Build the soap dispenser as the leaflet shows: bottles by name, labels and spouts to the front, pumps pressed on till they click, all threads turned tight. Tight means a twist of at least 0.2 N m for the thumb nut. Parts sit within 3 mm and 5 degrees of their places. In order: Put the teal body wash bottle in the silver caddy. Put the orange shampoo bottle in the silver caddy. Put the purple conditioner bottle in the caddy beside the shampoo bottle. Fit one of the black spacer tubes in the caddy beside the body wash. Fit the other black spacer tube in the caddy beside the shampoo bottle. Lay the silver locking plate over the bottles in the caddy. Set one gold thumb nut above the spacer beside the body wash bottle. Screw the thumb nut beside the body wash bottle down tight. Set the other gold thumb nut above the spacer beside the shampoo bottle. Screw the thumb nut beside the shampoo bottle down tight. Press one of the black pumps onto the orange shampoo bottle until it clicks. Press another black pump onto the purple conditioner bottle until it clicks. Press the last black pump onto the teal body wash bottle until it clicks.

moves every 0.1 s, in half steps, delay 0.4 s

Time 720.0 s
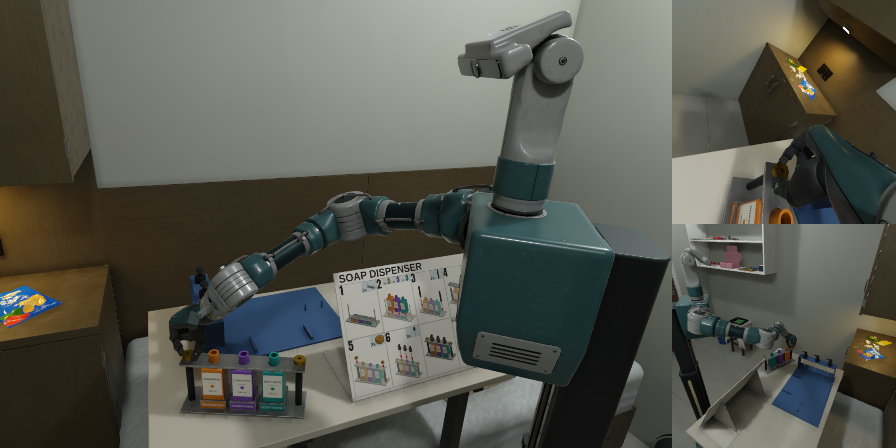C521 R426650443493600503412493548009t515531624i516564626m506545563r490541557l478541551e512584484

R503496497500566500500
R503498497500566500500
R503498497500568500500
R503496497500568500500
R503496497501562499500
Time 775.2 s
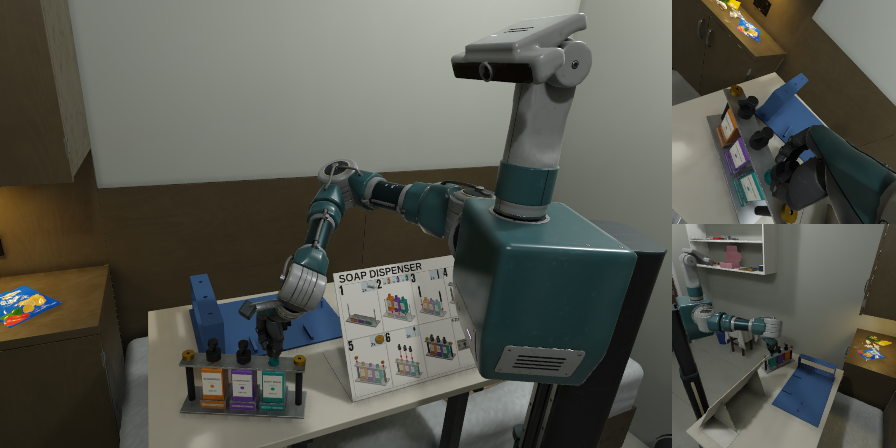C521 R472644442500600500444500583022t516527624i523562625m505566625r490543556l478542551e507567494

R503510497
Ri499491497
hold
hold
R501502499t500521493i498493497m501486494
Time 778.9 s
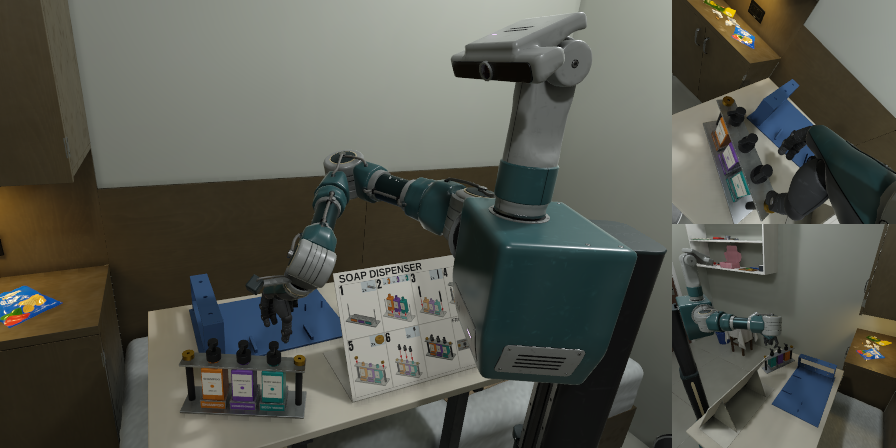C521 R479629441499600500444499583054t515511624i524579625m506580625r490540561l479539556e511559497

R503500497
hold
Rr500500501
hold
hold
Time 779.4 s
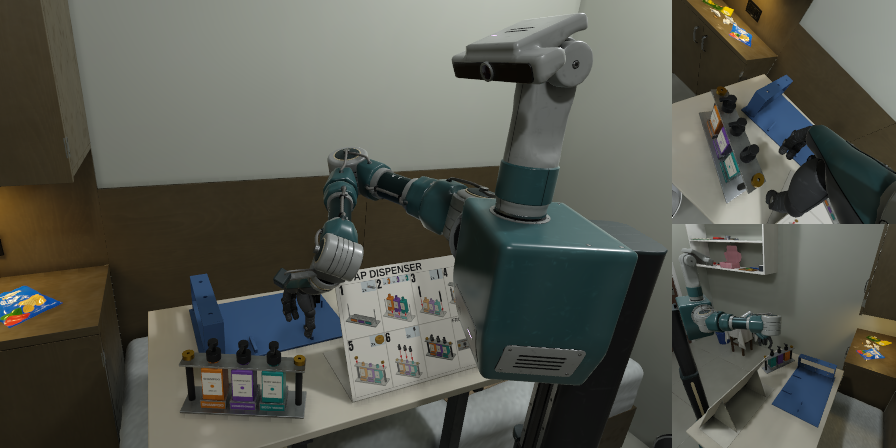C521 R487628441499600500444499583052t515513625i523580625m506580625r491540565l478539559e512560497

hold
hold
hold
hold
hold
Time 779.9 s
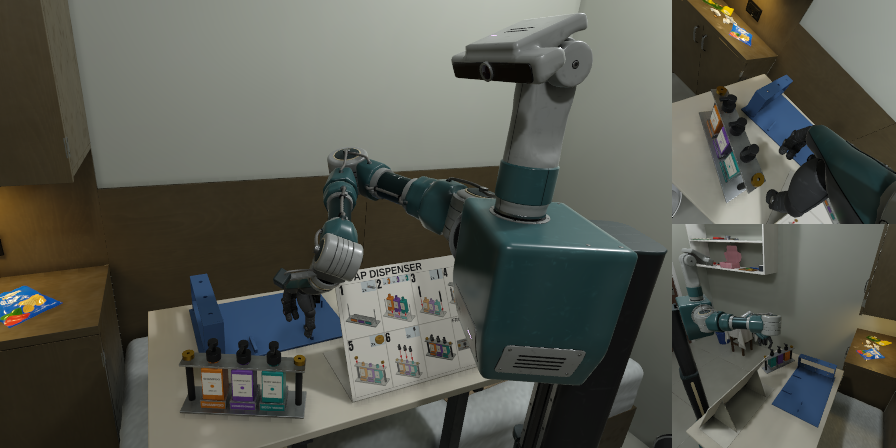C521 R487628441499600500444499583052t515513624i523580625m506580625r491540566l479539559e512560497

hold
hold
hold
hold
hold
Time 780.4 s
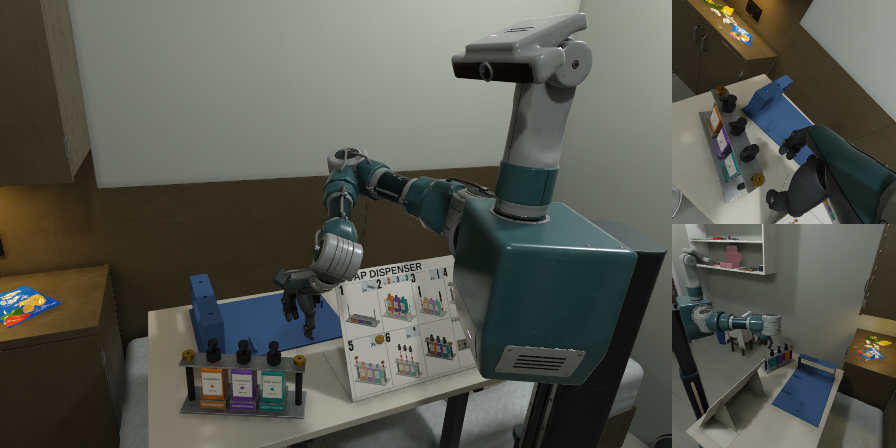C521 R487628441499600500444499583052t515513624i523580625m506580625r491540566l479539559e512560497

done
